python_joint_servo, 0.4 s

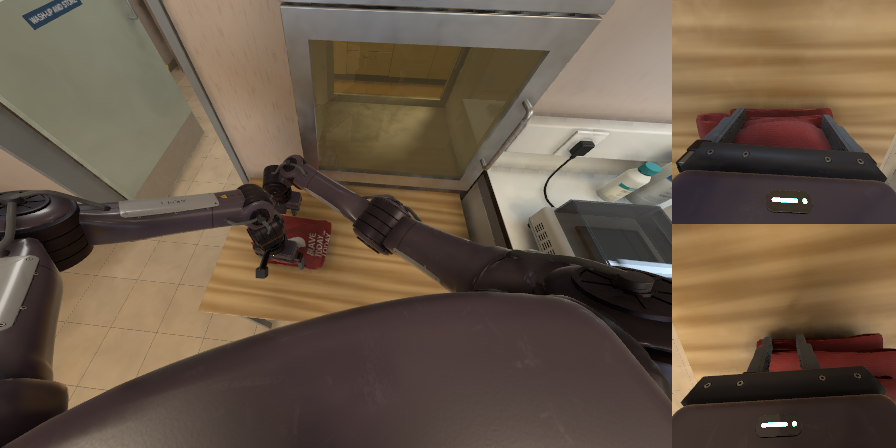R joints 50 -10 -40 33 -44 -64 -78, 610 32 64, 17 -2 -99, -40 -92 -5, 34. L joints 80 22 -114 94 -64 -11 133, 416 75 76, 0 0 -100, 47 88 0, 110. Torso joints 785. Base. Camera 123 -17 740, 50 -13 -86, -26 -97 0
right.servo_j([0.878, -0.173, -0.695, 0.570, -0.773, -1.122, -1.361])
right.gripper.move(0.034)
left.servo_j([1.401, 0.388, -1.982, 1.648, -1.109, -0.195, 2.329])
left.gripper.move(0.110)
torso.move(0.785)
base.move(0.000, 0.000, 0.000)

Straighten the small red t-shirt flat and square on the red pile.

right.servo_j([0.917, -0.191, -0.678, 0.497, -0.761, -1.100, -1.405])
left.servo_j([1.407, 0.403, -1.978, 1.674, -1.113, -0.197, 2.334])
